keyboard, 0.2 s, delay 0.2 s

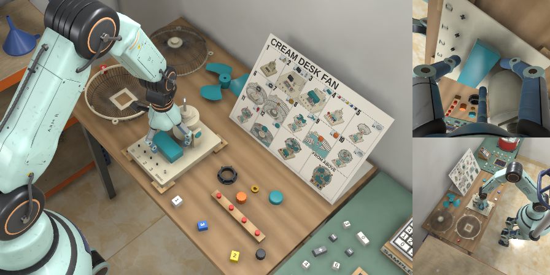R -110 1106 780, 4 100 -6, 76 1 66, 81, tips 0 -50 146, 38 26 146, -41 28 146. Base. Camera 1168, 0 81 58, 100 0 0

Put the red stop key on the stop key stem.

> a10 r8 s9 x6
